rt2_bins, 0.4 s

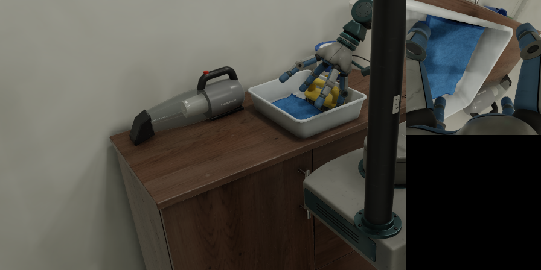R 402 -26 96, 12 64 -76, 41 67 62, 160, tips 0 -94 157, 93 0 157, 0 94 157, -94 0 157. Camera -618 726 694, 81 -32 -48, -43 -89 -13

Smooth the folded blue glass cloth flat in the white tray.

0 127 128 115 128 128 128 1 128 128 128 128 128 128 128 128 128 128 128 128
